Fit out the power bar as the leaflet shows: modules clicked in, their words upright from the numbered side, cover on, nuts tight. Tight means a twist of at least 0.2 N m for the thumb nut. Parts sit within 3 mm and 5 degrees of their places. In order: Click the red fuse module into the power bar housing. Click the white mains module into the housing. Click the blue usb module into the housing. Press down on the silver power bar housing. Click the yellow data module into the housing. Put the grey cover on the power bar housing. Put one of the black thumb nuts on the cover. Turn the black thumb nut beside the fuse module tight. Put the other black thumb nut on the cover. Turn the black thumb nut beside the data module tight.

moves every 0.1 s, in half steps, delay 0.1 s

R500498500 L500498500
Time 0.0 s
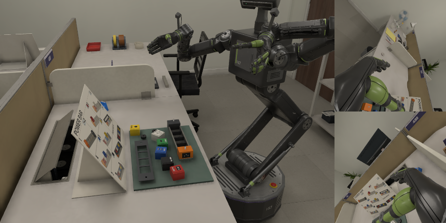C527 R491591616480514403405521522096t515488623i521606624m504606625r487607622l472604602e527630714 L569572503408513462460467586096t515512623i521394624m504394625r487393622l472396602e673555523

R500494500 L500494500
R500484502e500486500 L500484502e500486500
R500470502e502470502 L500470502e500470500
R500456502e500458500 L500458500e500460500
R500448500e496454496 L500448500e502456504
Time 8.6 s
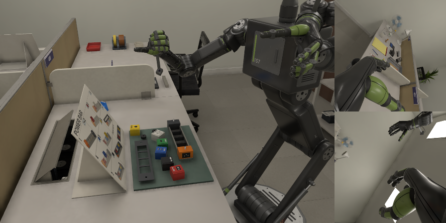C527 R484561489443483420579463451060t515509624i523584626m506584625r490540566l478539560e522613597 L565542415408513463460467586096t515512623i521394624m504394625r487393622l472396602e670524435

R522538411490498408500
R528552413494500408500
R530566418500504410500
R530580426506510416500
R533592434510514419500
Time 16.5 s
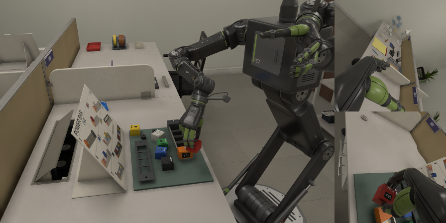C527 R526652489500600500455500411039t515519624i524574625m506574625r490543556l478542551e514598585 L565542415408513463460467586096t515512623i521394624m504394625r487393622l472396602e670524435

R489500525500428498500t501517497i499492499m499491498e483444529
R489498523498434498500t501515497i499493499m499492498
R487496523498436498500
R489498523500434498500m500493498
R491498522500432498500t501517497m500492498
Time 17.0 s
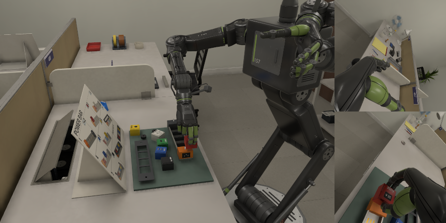C527 R523652495501600500521500402040t515519624i524574625m506574626r490543556l478542551e511586592 L565542414408513463460467586096t515512623i521394624m504394625r487393622l472396602e670525435

R493500524500428498500t501519496i499491498m500491497
R489498527498424498500t502520496m500490497
R489498527498420498500
R489498527500420498500
R489498527500420498500t501521495i499490498e505498438
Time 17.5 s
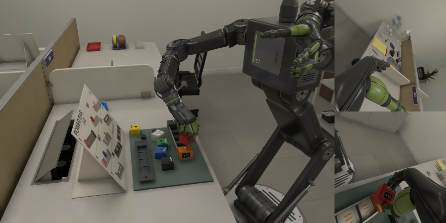C527 R520652501502600499579498438040t516519624i523574625m506574625r490543556l478542551e512591586 L565542415408513463460467586096t515512623i521394624m504394625r487393622l472396602e670524435

R489498527500420498500e507490438
R489500527500422500500t501522495m499490497e509490439
R491504522500432500500e509488445
R493510518500446500500e508488454
R495518512500468500500e509502472
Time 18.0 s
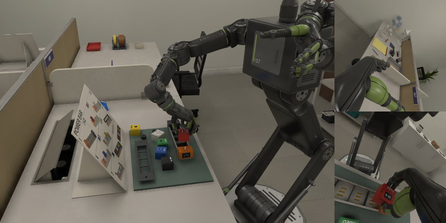C527 R517653507504600500600496506039t516519624i523574625m506574625r490543556l478542551e514590571 L565542414408513463460467586096t515512623i521394624m504394625r487393622l472396602e670524435

R498522508500486502500
R500514504
hold
hold
R502506500498500500500t501525494i499488498m500487496
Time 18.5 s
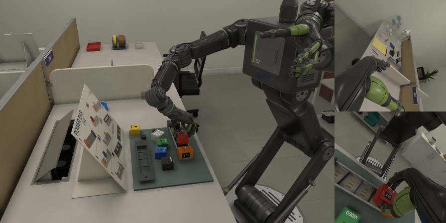C527 R516657509503600500598497521039t516519624i523574625m506574625r490543556l478542551e515591567 L565542415408513463460467586096t515512623i521394624m504394625r487393622l472396602e670524435

R504516498496500502500t502532490i499485497m500484494
R504526500496500502500t504547480i498476493m500477490
R502532504t506551476i498474492m499475489
R500532504t506551476i497473492m499474489
R500526502
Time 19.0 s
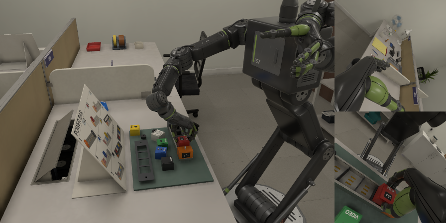C527 R517663508503600498598498521038t515520624i524573625m506573625r490543556l478542551e516594567 L565542415408513463460467586096t515512623i521394624m504394625r487393622l472396602e670524435

R502526502t505548479i497475493m499475490
R502528504t504543483i498478494m499478492
R502528504t503537486i499481495m499481493l500500499
R502532504t503533489i499484496m499483494
R500528504t502530491i499485496m499485495
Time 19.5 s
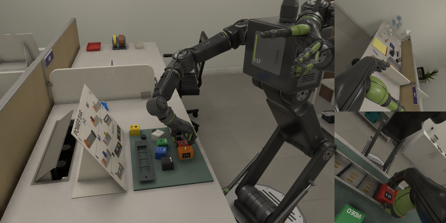C527 R517668508502600498598498521038t515520624i524573625m507573625r490543556l478542551e518597565 L566542415408513463460467586096t515512623i521394624m504394625r487393622l472396602e670524435

Rt503533490i498484496m499484495
Rt504542484i498479494m499479493
R500524504t505548479i497475493m499476491
R500516504t506550477i497473492m499474490
R500508504t506551476
R500502504e498494500
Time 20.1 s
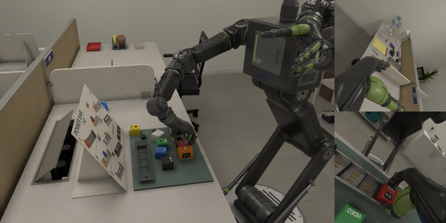C527 R517668508502600498598498521038t515520624i523573625m506573624r490543556l478542550e518597565 L566542415408513463461467586096t515512623i521394624m504394625r487393622l472396602e670524435

R500496504t506550477
R502494504t505547479i498475493m499476491
Rt505544482i499477494m499478492
Rt504540485i499480495m499480493
Rt503537488i498482496m499482494
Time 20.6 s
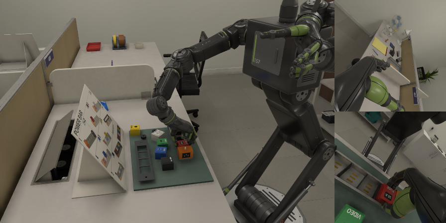C527 R517667508502600498598498521038t515520624i524573625m507573625r490543556l478542550e517596565 L565542414408513463460467586096t515512623i521394624m504394625r487393622l472396602e670524435

Rt502527493i498487497m499487496
Rt501510499i500495499m500495499
Rt500499500i501501500m500501500
Rt500498500i501503500m501503500
Rt500496499i500505500m500505500
Rt500492500i500510500m500510500r500498504l501498504
R500498502t500494500i500506500m500506500r500499504l501497504
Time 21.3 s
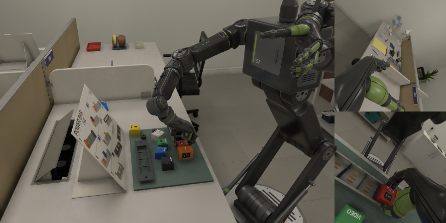C527 R517667508502600498598498521045t515516624i524576625m507576625r490543556l478542550e517596565 L565542415408513463460467586096t515512623i521394624m504394625r487393622l472396602e670524435

Rt500497500i500502500m500502500r500498507l500499504
R502496502t500501500l500500502
R502486502t500502500r500500504l500500502
R498470502r500500502
R494452506500504500500r500500502l501500502
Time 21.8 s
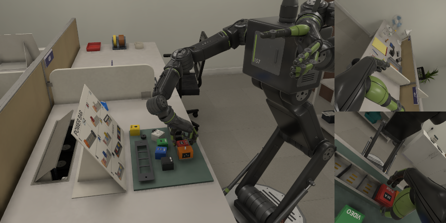C527 R517666508502600498598498521055t515512624i524581625m507581625r490541563l478540555e517595566 L565542414408513463460467586096t515512623i521394624m504394625r487393622l472396602e670524435

R489444515500512500500t500499500i500501500m500501500r500500502
R468462536500530498500t500499500r500500502l501500502
R447486557500546498500t500498500i500502500m500502500l500500502e481490571
R431498569500558498500t500499500i500501500r500499501
R426498574502564500500t500498500i500502500m500502500
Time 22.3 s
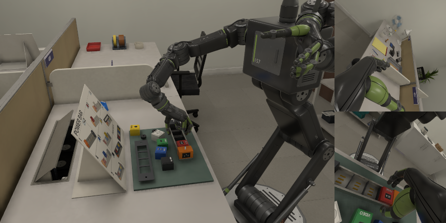C527 R509656515503600498600497500056t515511624i524582625m507582625r490541566l479540558e513590578 L565542414408513463461467586096t515512623i521394624m504394625r487393622l472396602e670524435

R426498574502564500500l500499501
R433502567500558498500
R450520550500544498500e504504544
R470538532502526500500
R487540515500512502500
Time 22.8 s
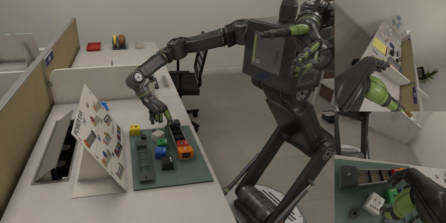C527 R491658533503600497585496448059t515510624i524584625m507584625r490540566l478539560e512591598 L565542415408513463460467586096t515512623i521394624m504394625r487393622l472396602e670525435

R498532506
R502516502
hold
R500498500500500500500
hold
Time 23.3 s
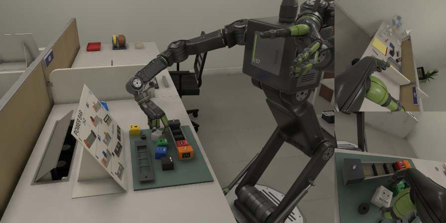C527 R489666534503600497582496443059t515510624i524584625m507584625r490540566l478539560e513594598 L565542415408513463460467586096t515512623i521394624m504394625r487393622l472396602e670525435

hold
R502506500
R502516500t500507500i500494500m500494500
R502522500t500505500i500498500m500498500
R502520500500498502500t501522497i499490499m499490498r500501498l501501498
